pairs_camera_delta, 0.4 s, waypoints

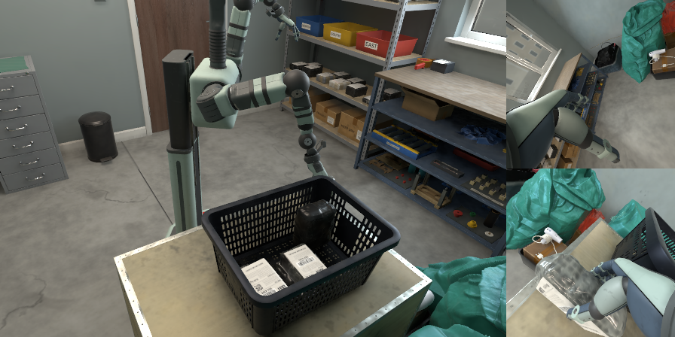R 273 69 1396, 3 69 72, 46 63 -63, 58, tips 13 1 105, 17 72 105, 3 73 105, -11 73 102. L 166 -640 1671, -4 84 54, -100 -8 4, 81, tips 13 10 103, 18 -89 104, 3 -89 105, -11 -90 102. Base. Camera 927, 4 -84 -55

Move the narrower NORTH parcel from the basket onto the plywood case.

R: position x=+0 y=+4 z=+3 rotation rx=+0.1 ry=+0.2 rz=+0.0 grip=-15 thumb thumb_x=+0 thumb_y=+26 thumb_z=-1 index index_x=+0 index_y=-18 index_z=-2 middle middle_x=+1 middle_y=-10 middle_z=-2 ring ring_x=+0 ring_y=-6 ring_z=+0 | L: position x=+0 y=+0 z=+0 rotation rx=+0.1 ry=+0.0 rz=+0.0 | base forward=+0 left=+0 turn_left=+0.0
